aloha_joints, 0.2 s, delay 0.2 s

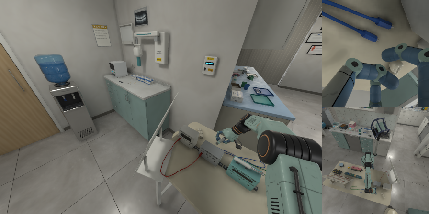R joints 23 51 58 31 69 -105, 614 -151 900, 12 42 -90, 33 84 43, 25, tips 0 25 104, 16 10 132, -16 9 133. Torso joints 250. Base. Camera 63 217 1521, 85 7 -52, 8 -100 0
[0.403, 0.892, 1.009, 0.549, 1.210, -1.832, 0.18, 0.000, 0.025, 0.104, 0.016, 0.010, 0.132, -0.016, 0.009, 0.133, 0.250, 0.000, 0.000, 0.000]

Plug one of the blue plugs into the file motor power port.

[0.418, 0.868, 1.079, 0.559, 1.165, -1.830, 0.19, 0.000, 0.028, 0.101, 0.016, 0.010, 0.133, -0.016, 0.010, 0.132, 0.250, 0.000, 0.000, 0.000]
